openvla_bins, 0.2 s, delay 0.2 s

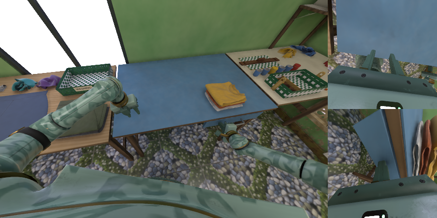R 375 101 725, 0 -37 93, 1 -93 -37, 0. L -160 23 578, 18 47 86, 94 -33 -2, 40. Base. Head 9 54. Camera 1371, 0 -58 -81

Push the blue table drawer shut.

127 126 130 128 128 128 0 128 128 128 128 128 128 93 128 128 128 128 128
